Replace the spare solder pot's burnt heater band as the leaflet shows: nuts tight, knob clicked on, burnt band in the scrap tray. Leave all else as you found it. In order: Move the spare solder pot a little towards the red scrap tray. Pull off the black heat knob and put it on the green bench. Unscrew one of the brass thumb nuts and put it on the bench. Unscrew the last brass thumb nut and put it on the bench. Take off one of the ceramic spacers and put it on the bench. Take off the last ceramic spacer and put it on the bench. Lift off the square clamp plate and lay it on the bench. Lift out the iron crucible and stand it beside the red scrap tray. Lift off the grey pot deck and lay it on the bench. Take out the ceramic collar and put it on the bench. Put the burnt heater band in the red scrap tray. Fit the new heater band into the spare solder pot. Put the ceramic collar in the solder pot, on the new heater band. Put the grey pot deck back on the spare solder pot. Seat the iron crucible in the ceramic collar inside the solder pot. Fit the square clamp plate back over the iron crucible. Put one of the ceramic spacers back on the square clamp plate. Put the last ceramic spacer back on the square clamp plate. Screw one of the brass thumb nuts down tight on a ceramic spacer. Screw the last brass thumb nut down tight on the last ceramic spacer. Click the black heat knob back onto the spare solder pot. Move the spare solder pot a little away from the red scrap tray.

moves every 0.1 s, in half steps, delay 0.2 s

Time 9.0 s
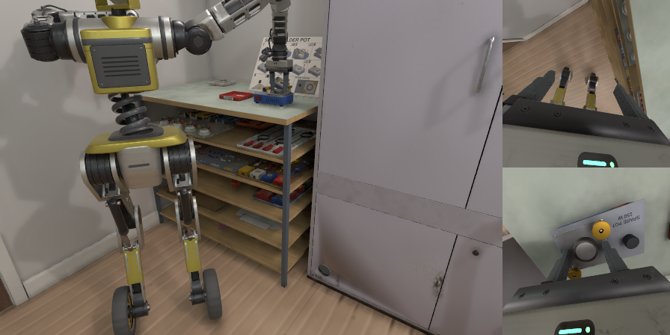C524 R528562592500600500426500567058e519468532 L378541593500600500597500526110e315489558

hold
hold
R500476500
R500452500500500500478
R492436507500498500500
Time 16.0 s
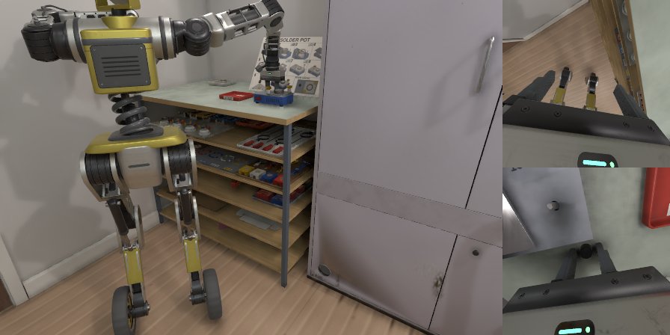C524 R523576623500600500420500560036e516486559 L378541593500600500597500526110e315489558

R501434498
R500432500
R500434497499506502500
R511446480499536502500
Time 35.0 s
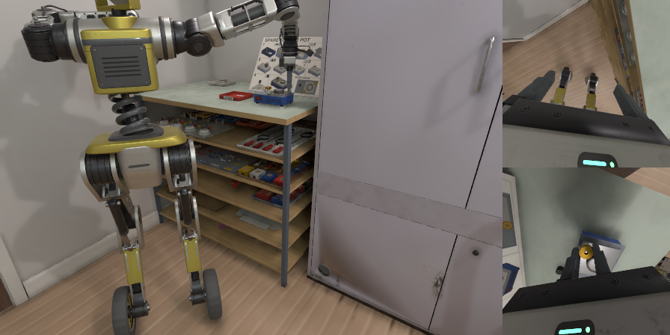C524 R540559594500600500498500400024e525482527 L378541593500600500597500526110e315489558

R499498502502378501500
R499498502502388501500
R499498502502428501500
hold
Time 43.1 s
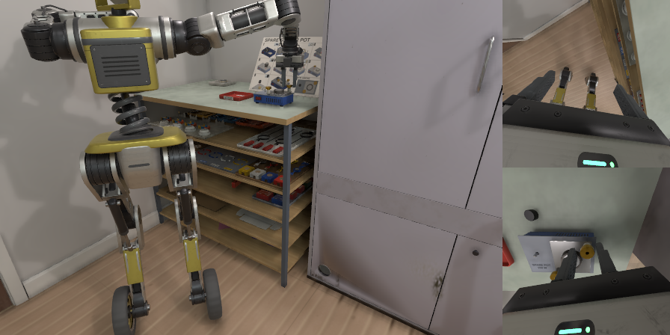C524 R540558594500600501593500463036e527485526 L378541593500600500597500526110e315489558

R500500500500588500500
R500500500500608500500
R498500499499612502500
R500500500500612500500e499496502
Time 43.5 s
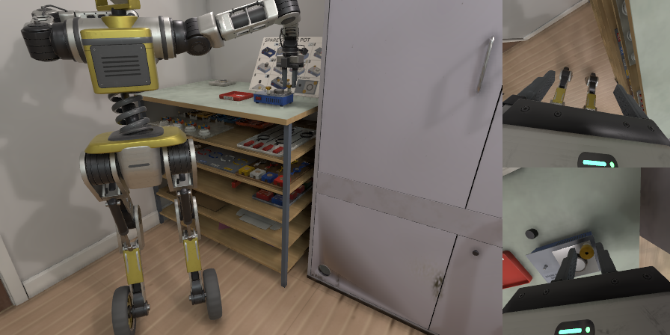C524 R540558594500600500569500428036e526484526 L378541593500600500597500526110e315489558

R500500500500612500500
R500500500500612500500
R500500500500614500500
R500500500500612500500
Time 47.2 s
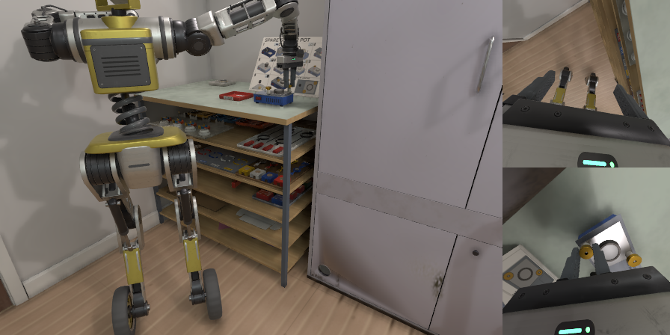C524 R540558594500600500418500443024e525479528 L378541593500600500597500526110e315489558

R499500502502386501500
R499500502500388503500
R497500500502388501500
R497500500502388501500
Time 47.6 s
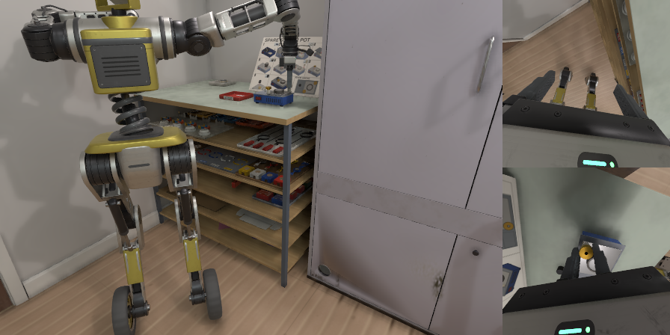C524 R540558594500600500497500400024e526482526 L378541593500600500597500526110e315489558

R499500502500388500500
R499500502500388500500
R497500500500412500500
R498500499500456500500
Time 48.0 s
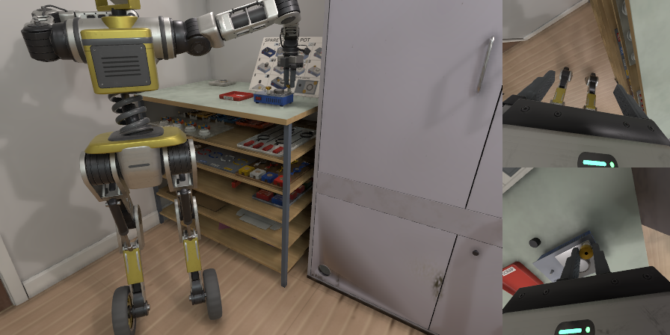C524 R540558594500600500571500429024e526484526 L378541593500600500597500526110e315489558

R500500500500488500500
hold
hold
R500498500
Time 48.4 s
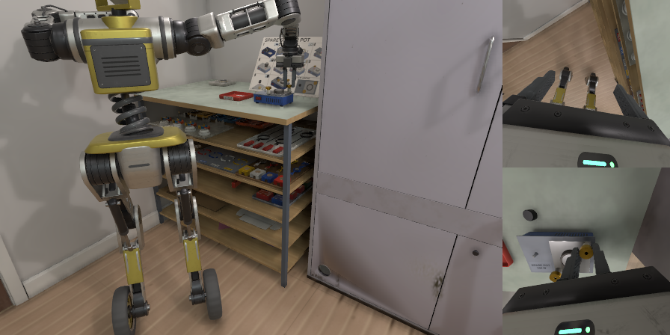C524 R540558594500600500593500463024e527485526 L378541593500600500597500526110e315489558

R500494500
R500490500
R500488500
R500488500
R500490500
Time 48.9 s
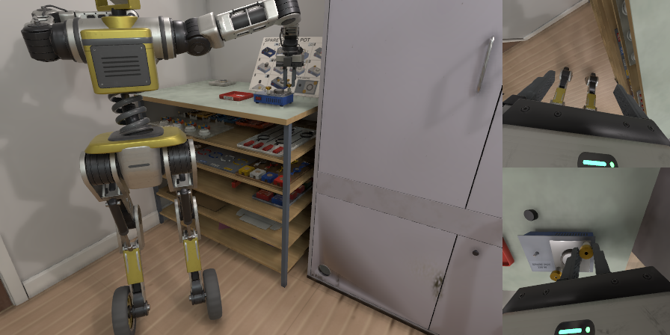C524 R540558594500600500593500462024e526485525 L378541593500600500597500526110e315489558

R500490500
R500490500
R500492500
hold
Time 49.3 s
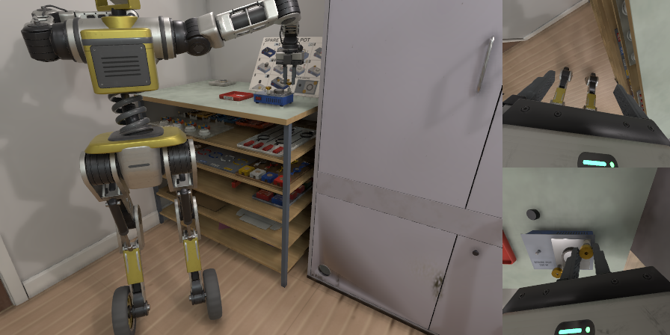C524 R540555594500600500593500462024e526484525 L378541593500600500597500526110e315489558

hold
hold
R498490522500536500500
R496484543500574500500e504526534
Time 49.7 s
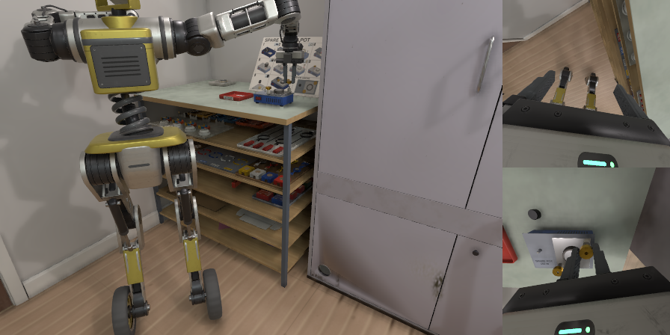C524 R540554594500600500593500462024e526484525 L378541593500600500597500526110e315489558

R495494557498594499500
R496510563500598500500
R497524562500600500500
R497534559500600500500
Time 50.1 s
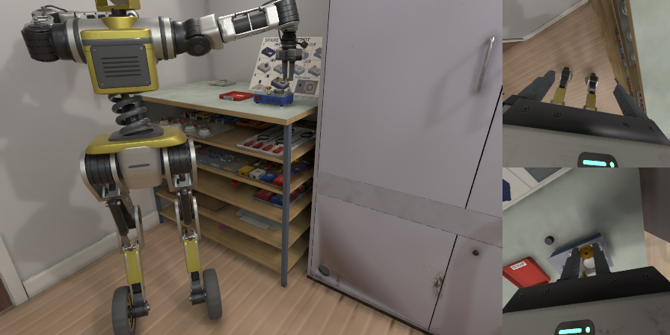C524 R539552603500600500561500421024e527489531 L378541593500600500597500526110e315489558

R497544552500600500500
R498554542501602498500
R497562526501600498500
R499562514500590500500
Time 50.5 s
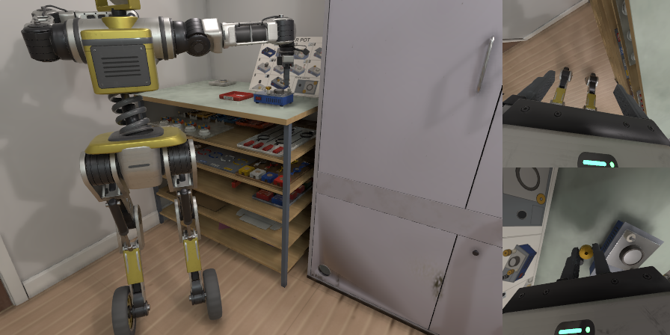C524 R539561615499600499492499400024e526502543 L378541593500600500597500526110e315489558

R501556506500556500500
R500546503500522500500
R500526500
hold
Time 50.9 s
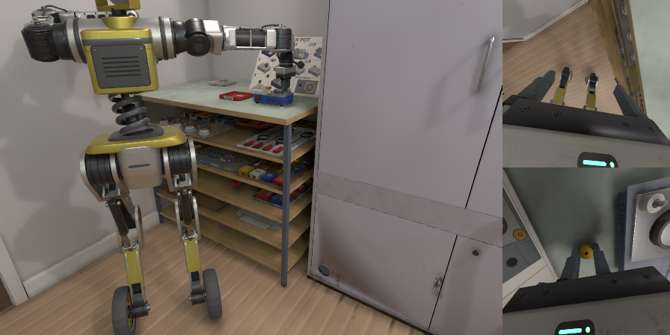C524 R538572618499600500444499417024e524509548 L378541593500600500597500526110e315489558

hold
R500500500500500500512
hold
hold
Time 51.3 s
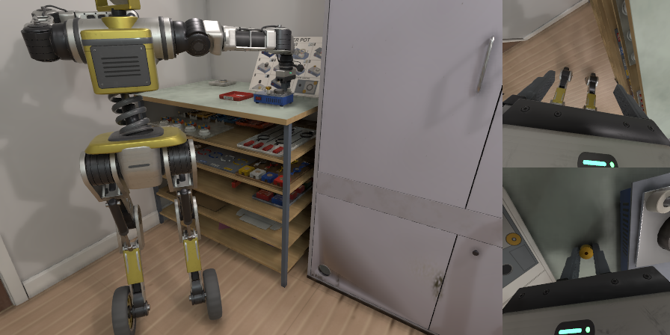C524 R538575618499600500443500418024e524509548 L378541593500600500597500526110e315489558

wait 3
R500476500
R500450500
R500434500
R500432497500506500500
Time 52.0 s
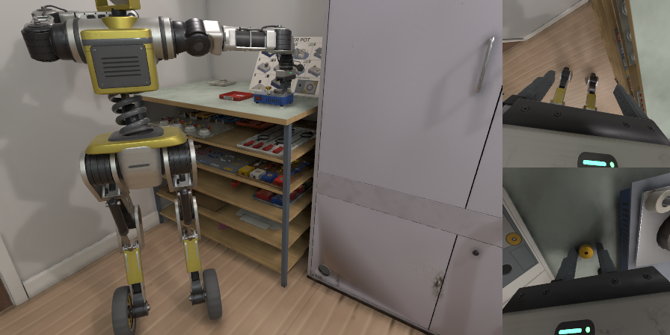C524 R538574618499600500443499418036e524509548 L378541593500600500597500526110e315489558

R490434487500538500500
R478438473498574499500
R467450458498592499500
R458466446500594500500e509434443
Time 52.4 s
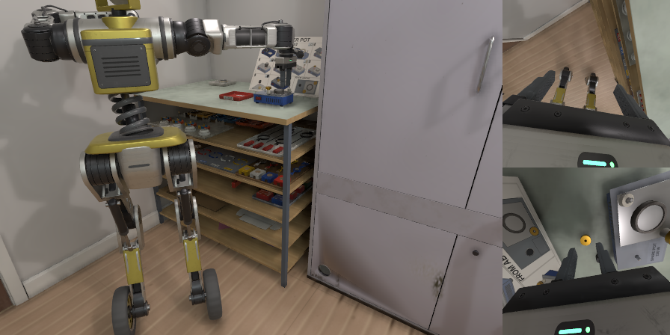C524 R538560617500600500434500425036e525505546 L378541593500600500597500526110e315489558

R453480440499594502500e505436440
R452488438500596503500
R450496437499596502500
R450504437499596502500
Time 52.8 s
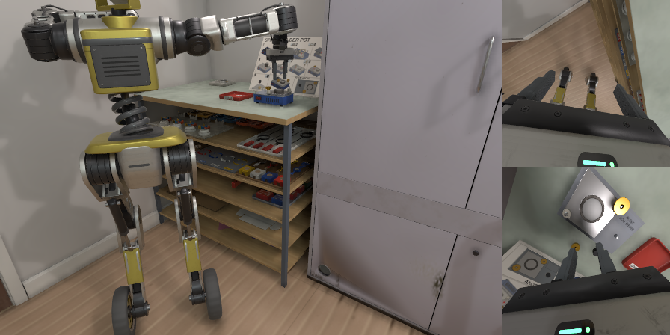C524 R529551606500600500401500483036e527491534 L378541593500600500597500526110e315489558

R457514445499596502500
R467520455499590502500
R482516475500556500500
R493506492500522500500
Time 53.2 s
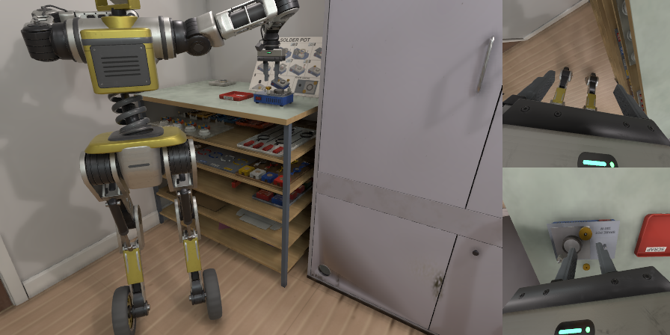C524 R520552595500600500410500543036e525480524 L378541593500600500597500526110e315489558

hold
hold
R498512499
R500522497
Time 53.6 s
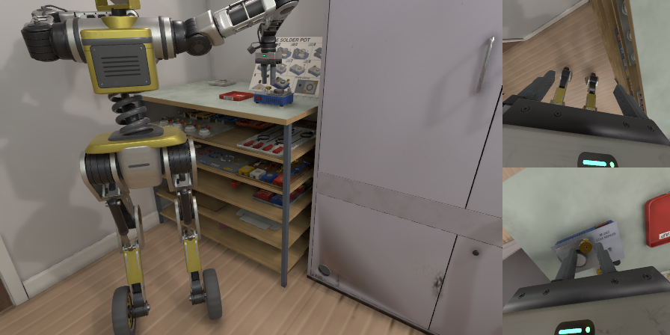C524 R517554590500600500430500571036e524477522 L378541593500600500597500526110e315489558

R500524497
R500520500
R500512500
hold
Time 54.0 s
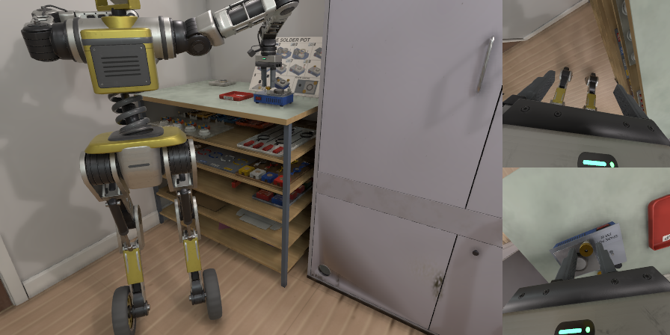C524 R517557590500600500429500571036e524478523 L378541593500600500597500526110e315489558

R500500500
hold
R500500500500500500464
hold
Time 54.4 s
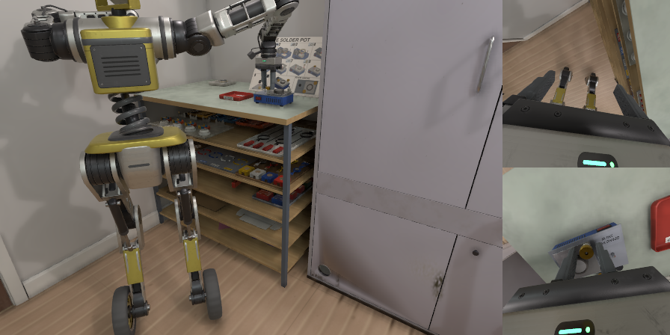C524 R517559590500600500429500571036e524478523 L378541593500600500597500526110e315489558

hold
hold
R500500500500492500500
R500500500500452500500
R500500500500408500500e505516497
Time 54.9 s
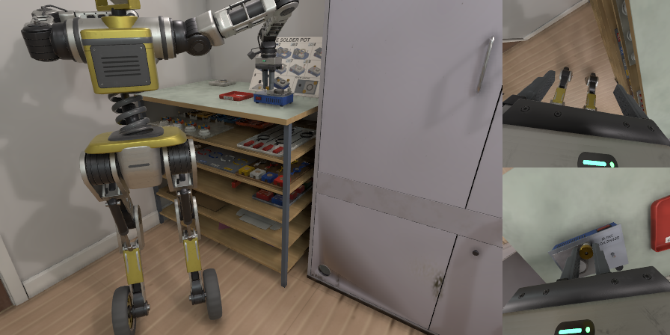C524 R517559590500600500429500571024e524478523 L378541593500600500597500526110e315489558

R500500500500388500500
R499500502500384500500
R499500502500384500500
R499500502502382501500
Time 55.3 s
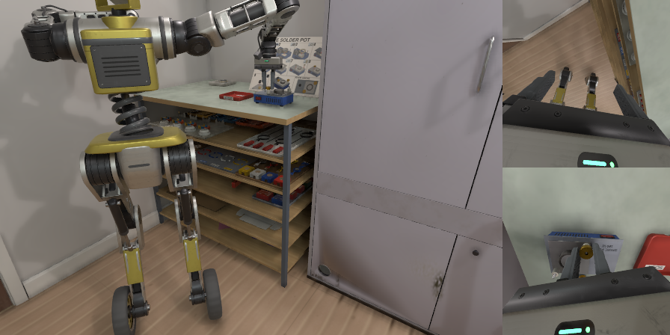C524 R517559590500600500403500524024e525480523 L379541593500600500597500526110e315489558

R499500502502382501500
R499500502502382501500e504512495
R497500500500384500500
R497500500500384500500
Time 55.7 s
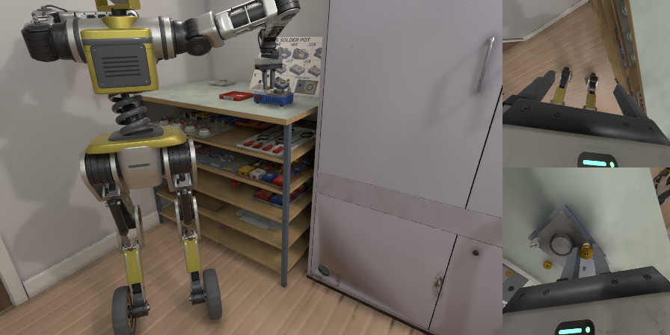C524 R517559590500600500419500442024e526482522 L378541593500600500597500526110e315489558

R497500500502382501500
R497500500500382503500
R497500500499384502500e504514498
R497500500500384500500
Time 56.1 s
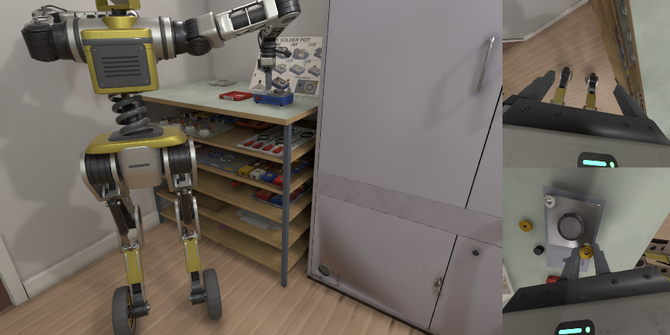C524 R517559590500600500490500400024e526484522 L378541593500600500597500526110e315489558

R496500499500382500500
R497500498500382500500
R497500498499382502500
R497500498499390502500
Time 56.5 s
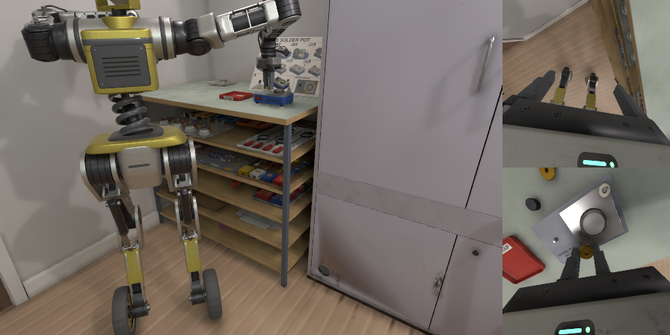C524 R517559590500600500569500427024e527486521 L379541593500600500597500526110e315489558

R498500499499430502500
hold
hold
hold
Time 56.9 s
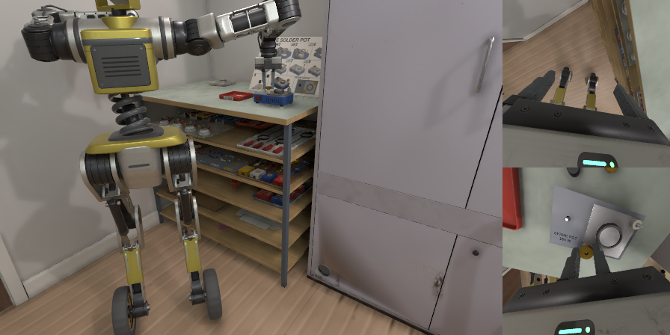C524 R517559590500600500600500491024e527486521 L378541593500600500597500526110e315489558

R498500499500500500512
hold
hold
hold
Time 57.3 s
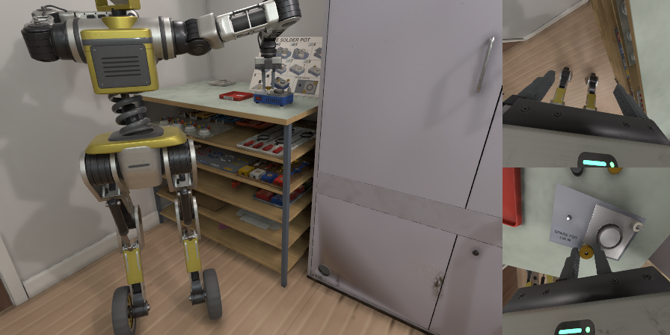C524 R517559590500600500600500493037e527486521 L378541593500600500597500526110e315489558

R500500500499526502500e502506501
R500500500500574500500
R500500500500608500500
R501500498500618500500
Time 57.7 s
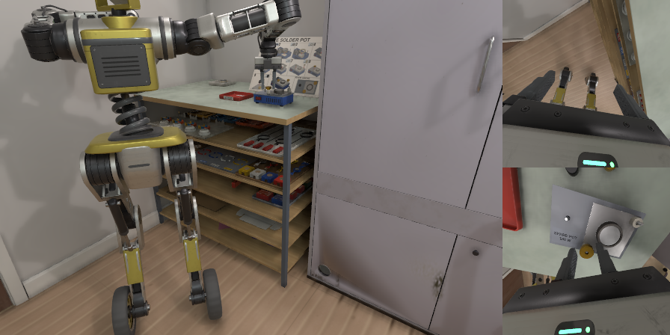C524 R517559590500600500598500479036e527487521 L378541593500600500597500526110e315489558

R500498500500620500500
R500500500500620500500e500498497
R500500500500620500500
R500500500500620500500
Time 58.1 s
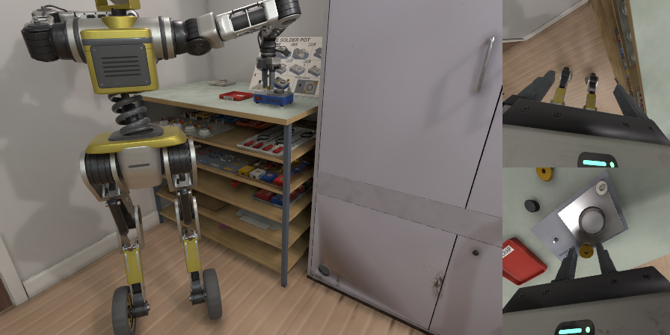C524 R517559590500600500557500418036e527485521 L378541593500600500597500526110e315489558

R500500500500622500500
R500500500500622500500
R500500500500620500500
R500500500500620500500e499496502
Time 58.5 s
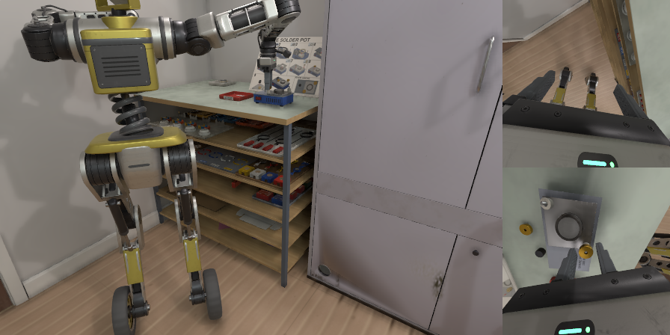C524 R517559590500600500462500408036e526484522 L378541593500600500597500526110e315489558

R500500500500620500500
R500500500500620500500
R500500500500620500500
R500500500500620500500
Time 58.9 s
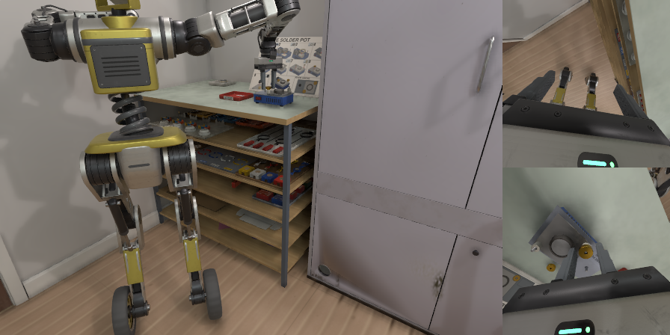C524 R517559590500600500405500470036e526482522 L378541593500600500597500526110e315489558

R500500500499620502500
R500500500499620502500e498494503
R500500500498622499500
R500500500498622499500
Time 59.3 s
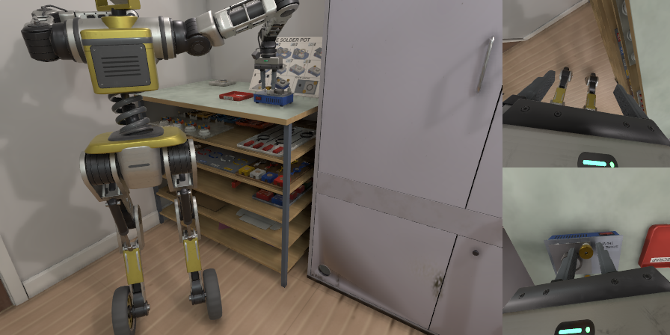C524 R517559590499600500416499555036e525479523 L378541593500600500597500526110e315489558

R500500500500620500500
R500500500500620500500
R500500500500620500500e496490505
R500500500500620500500
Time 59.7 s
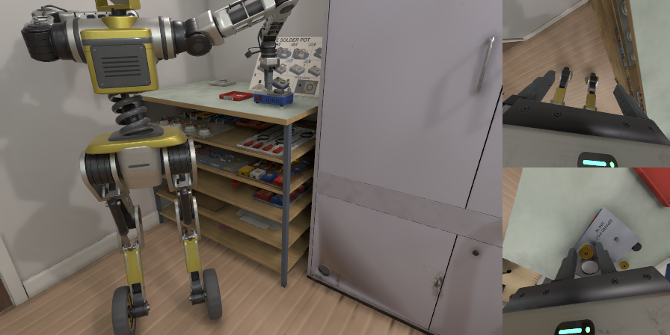C524 R517559590500600500478500598036e524477524 L378541593500600500597500526110e315489558

R500500500500620500500
R498500499497620500500
R500500500499594502500
R500500500500548500500
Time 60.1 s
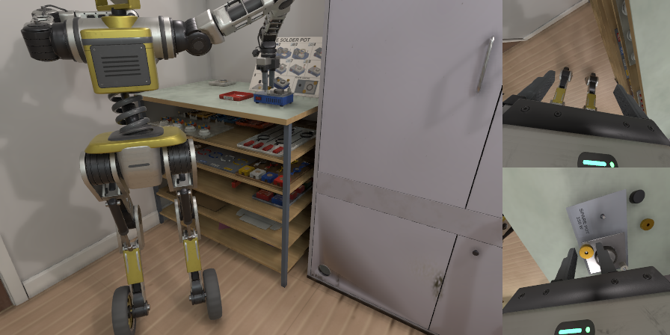C524 R517559590500600500570500572036e523473525 L378541593500600500597500526110e315489558

R500500500
hold
hold
R500500500500500500464
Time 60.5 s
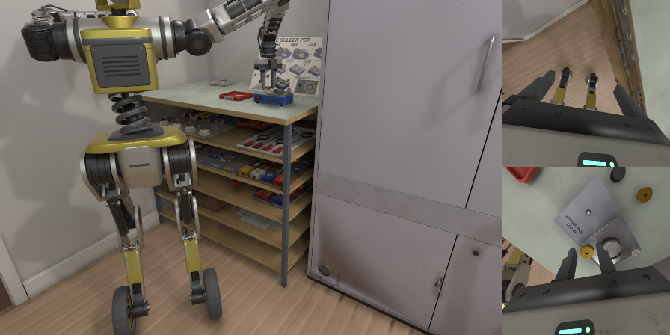C524 R517559590500600500589500546036e521471526 L378541593500600500597500526110e315489558

hold
hold
hold
R498500499500472500500
R498500499500426500500
